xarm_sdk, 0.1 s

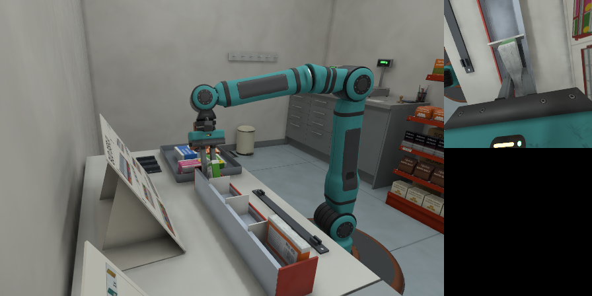R 601 -235 105, 12 28 -95, 93 -37 1, 17. Base. Camera 1144 365 455, -67 -67 -33, -72 70 3
arm.set_servo_cartesian([601.4, -235.2, 104.5, 179.5, -18.1, 68.4])
arm.set_gripper_position(132)
base.move(0.0, 0.0, 0.0)

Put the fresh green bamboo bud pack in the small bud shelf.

arm.set_servo_cartesian([601.8, -235.0, 101.7, 179.7, -18.0, 68.4])
arm.set_gripper_position(217)
base.move(0.0, 0.3, 0.0)
